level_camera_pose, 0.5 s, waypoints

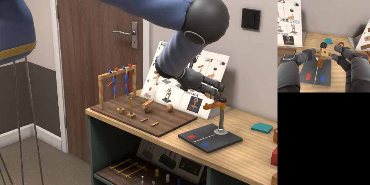R 272 615 1633, 69 57 44, 62 -16 -76, 52, tips 0 -35 176, 15 42 178, -15 35 178. Base. Camera 825, 0 35 94, 100 1 0
R568654658569557544562484424052t500500500i500500500m500500500 B500500500

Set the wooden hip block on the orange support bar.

R568656658569557544562484423037t500505499m500493498
